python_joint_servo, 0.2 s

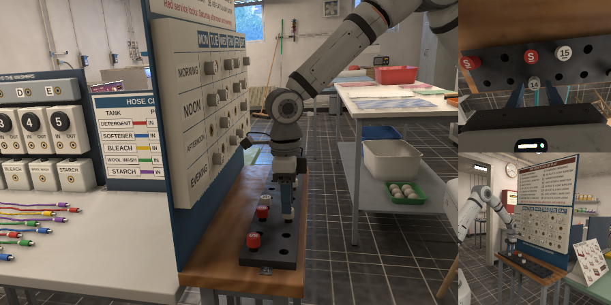R joints -26 31 100 0 49 19, 545 233 914, -1 0 -100, 11 -99 0, 44. Torso joints 462. Camera 400 917 1249, 36 -89 -28, -93 -36 -7
arm.servo_j([-0.446, 0.545, 1.753, 0.008, 0.857, 0.325])
arm.gripper.move(0.044)
torso.move(0.462)

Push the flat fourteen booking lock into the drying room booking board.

arm.servo_j([-0.446, 0.568, 1.765, 0.008, 0.819, 0.325])
arm.gripper.move(0.037)
